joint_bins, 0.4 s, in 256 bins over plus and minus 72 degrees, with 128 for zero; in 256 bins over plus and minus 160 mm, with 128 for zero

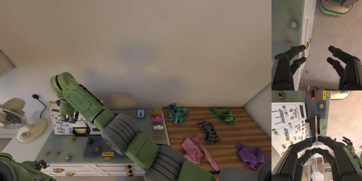R joints -54 53 34 21 150 122 15, 419 359 367, -7 25 -97, -100 0 8, 0, tips 18 -6 146, 18 8 146, -18 5 146, -18 -5 146. L joints 72 4 6 105 114 154 52, 195 550 138, 0 0 -100, -99 -16 0, 59, tips 18 38 146, 18 -37 147, -18 -37 147, -18 37 147. Torso joints 835. Base. Camera 114 5 885, 72 0 -70, 0 -100 0

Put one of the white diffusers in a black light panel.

126 130 121 129 132 121 133 0 128 128 128 128 128 128 128 128 128 128 128 128 128 128 128 128 128 128 128 118 128 128 128 128 128 128 128 128 128 128 128 128 128 128 128 128
